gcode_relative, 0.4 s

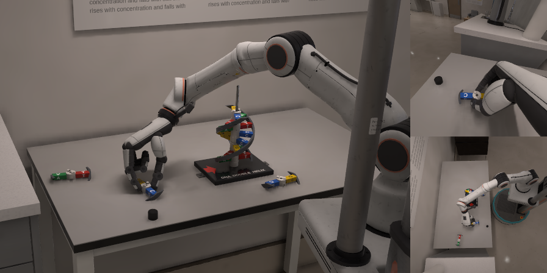R 480 532 22, -42 -3 -91, -11 99 2, 8, tips 22 45 176, 22 88 178, 9 62 102, -14 57 91, -30 55 81. Camera -1015 623 794, 91 -16 -38, -16 -99 3

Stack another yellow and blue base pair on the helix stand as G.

G91 G1 X1.0 Y-2.8 Z12.3 A0.0 B0.0 C0.0 S0.0
M100 (thumb) 0.9 -3.3 1.1
M100 (index) 0.2 3.0 1.1
M100 (middle) 0.2 0.7 -4.9
M100 (ring) 0.2 0.8 -5.9
M100 (little) -0.2 1.2 -3.9
